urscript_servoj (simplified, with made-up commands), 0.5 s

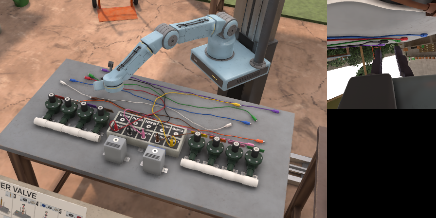R joints -7 73 3 46 -80 103 -87, 725 -42 50, -16 -73 -66, 98 -22 1, 27. Torso joints 524. Base. Camera 1264 1303 1268, -39 -60 -69, -85 52 3
servoj([-0.1233, 1.2708, 0.0519, 0.8006, -1.3938, 1.8055, -1.5140])
rq_move(159)
set_torso([0.524])
set_base([0.000, 0.000, 0.0000])

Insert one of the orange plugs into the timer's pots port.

servoj([-0.0828, 1.1926, 0.1522, 0.9903, -1.5071, 1.4731, -1.4723])
set_base([0.000, 0.000, -0.0003])
